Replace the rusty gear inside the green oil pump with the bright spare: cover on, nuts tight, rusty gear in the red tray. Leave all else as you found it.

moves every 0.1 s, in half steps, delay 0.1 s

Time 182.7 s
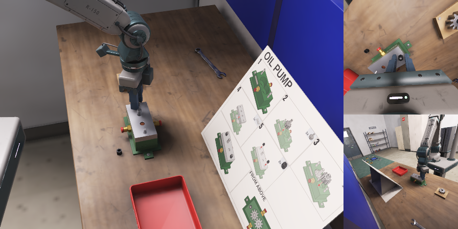C544 R478692460500600500547500588022e413580432

R500500500499622498500
R500500500500622500500
R500500500502622499500
R500500500499622498500
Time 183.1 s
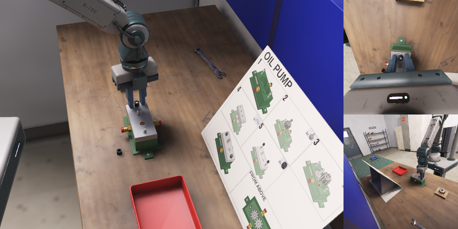C544 R478692460500600500598500522022e410581438

R500500500499622498500
R500500500499618498500e481510539
R499500498499600498500
R500498500500572500478
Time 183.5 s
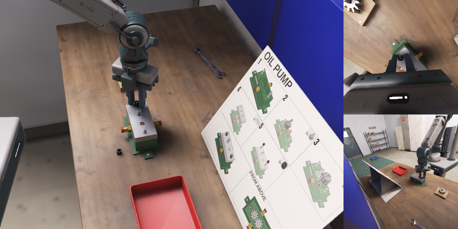C544 R478692460500600500581500441022e407583445

R500500500500540500500
hold
hold
R500500500500490500500
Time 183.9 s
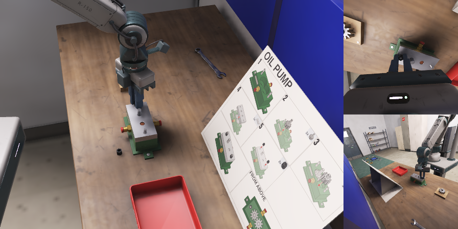C544 R478692460500600500564500423013e406583446

R500500500500450500500
R500500500500408500500
R500500500501384502500
R500500500501378502500
